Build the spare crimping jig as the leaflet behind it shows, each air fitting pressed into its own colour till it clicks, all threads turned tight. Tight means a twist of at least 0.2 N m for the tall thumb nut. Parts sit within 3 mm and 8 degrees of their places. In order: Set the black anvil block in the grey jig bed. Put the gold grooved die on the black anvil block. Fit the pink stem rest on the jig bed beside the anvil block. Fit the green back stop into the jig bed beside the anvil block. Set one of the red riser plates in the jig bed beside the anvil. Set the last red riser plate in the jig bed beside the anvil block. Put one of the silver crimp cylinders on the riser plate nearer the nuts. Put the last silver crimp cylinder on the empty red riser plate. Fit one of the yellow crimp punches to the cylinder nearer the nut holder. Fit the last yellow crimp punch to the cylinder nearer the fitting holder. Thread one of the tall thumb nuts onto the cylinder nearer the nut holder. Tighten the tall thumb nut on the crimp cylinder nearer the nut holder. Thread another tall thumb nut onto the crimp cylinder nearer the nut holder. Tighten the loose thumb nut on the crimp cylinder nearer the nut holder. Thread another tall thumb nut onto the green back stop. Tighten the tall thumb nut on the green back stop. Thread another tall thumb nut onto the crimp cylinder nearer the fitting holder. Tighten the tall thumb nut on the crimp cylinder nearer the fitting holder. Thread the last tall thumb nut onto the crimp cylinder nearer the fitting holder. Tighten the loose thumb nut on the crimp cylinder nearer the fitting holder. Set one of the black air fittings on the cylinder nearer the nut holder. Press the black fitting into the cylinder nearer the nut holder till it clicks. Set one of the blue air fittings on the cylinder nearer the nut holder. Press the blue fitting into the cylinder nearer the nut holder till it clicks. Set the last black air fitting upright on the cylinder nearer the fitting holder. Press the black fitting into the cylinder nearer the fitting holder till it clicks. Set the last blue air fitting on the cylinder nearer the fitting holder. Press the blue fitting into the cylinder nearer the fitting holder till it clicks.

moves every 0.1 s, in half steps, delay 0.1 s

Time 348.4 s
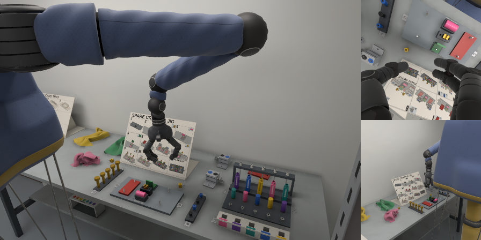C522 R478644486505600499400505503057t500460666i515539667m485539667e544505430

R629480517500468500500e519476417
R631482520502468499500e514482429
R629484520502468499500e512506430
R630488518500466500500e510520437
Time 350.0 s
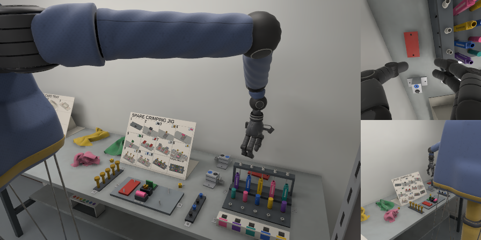C522 R587651503499600500435499424057t500460666i515539667m485539667e548505417

R546572505500484497500e479570561
R522566503500488497500
R506554501
R496534501502498499500
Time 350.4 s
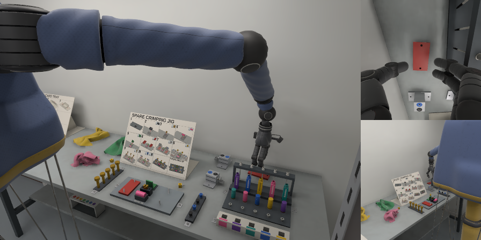C522 R597665505499600499444499417057t500460666i515539667m485539667e544516428

R493514500502498499500
hold
hold
hold
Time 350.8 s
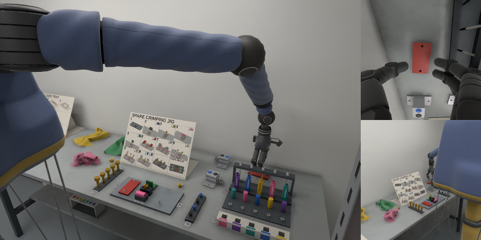C522 R597669505500600500445500417057t500460666i515539667m485539667e543520429

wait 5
R498494497
hold
hold
hold
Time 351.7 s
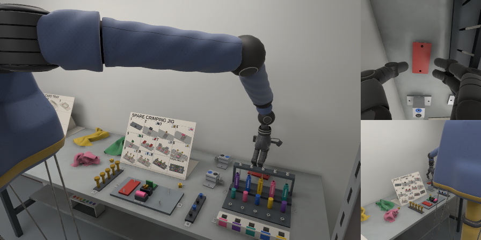C522 R597668505500600500445500417057t500460666i515539667m485539667e543520429

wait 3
R496508498
R494522499
R494532499498502501500
R496534498
R496534498500500500500
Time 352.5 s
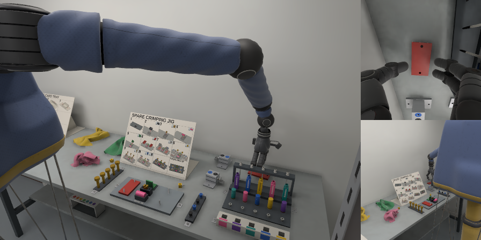C522 R597673505499600500444499417057t500460666i515539667m485539667e542523431

R498530497
R498522497
R498516497
R497506500
